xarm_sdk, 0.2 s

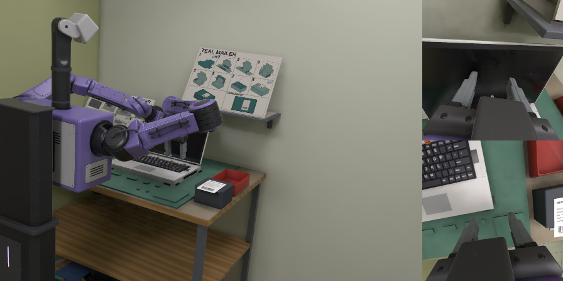R 446 -238 970, 19 -1 -98, 0 -100 1, 60. L 703 -39 1026, 87 -24 -44, -26 -97 1, 60. Base. Camera -1002 -1055 1486, 88 40 -26, 44 -89 10
right.set_servo_cartesian([446.5, -237.7, 970.4, 179.6, -11.1, -0.2])
right.set_gripper_position(543)
left.set_servo_cartesian([703.3, -38.7, 1026.1, 179.3, -64.1, -14.6])
left.set_gripper_position(541)
base.move(0.0, 0.0, 0.0)

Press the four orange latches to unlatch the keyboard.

right.set_servo_cartesian([499.9, -209.5, 949.6, 180.0, -21.7, 0.2])
left.set_servo_cartesian([685.7, -23.9, 989.8, 178.4, -59.3, -9.3])
